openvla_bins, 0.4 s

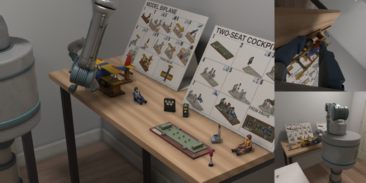R -192 -61 1807, -3 -3 100, -47 -88 -4, 44. Base. Camera 726, -4 -92 -39

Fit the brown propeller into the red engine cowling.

113 118 109 128 128 128 238 128 128 128
